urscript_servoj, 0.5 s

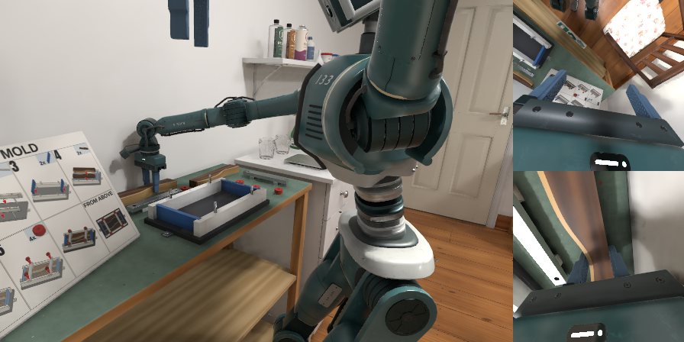R joints 75 26 -83 30 -97 79 -54, 621 -352 864, 0 -1 -100, 85 -53 0, 36. L joints -11 136 47 101 -38 103 -138, 332 252 1308, 0 0 -100, 0 100 0, 110. Torso joints 432. Base. Camera 223 721 1262, 3 -96 -28, -100 -4 4
servoj([1.3079, 0.4622, -1.4499, 0.5306, -1.7009, 1.3714, -0.9405]) # right
rq_move(171) # right
servoj([-0.1912, 2.3723, 0.8173, 1.7623, -0.6712, 1.7996, -2.4149]) # left
rq_move(0) # left
set_torso([0.432])
set_base([0.000, 0.000, 0.0000])

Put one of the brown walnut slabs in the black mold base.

servoj([1.3828, 0.7599, -1.4443, 1.1637, -1.6993, 1.5145, -0.6192]) # right
rq_move(254) # right
set_base([0.000, 0.000, -0.0004])
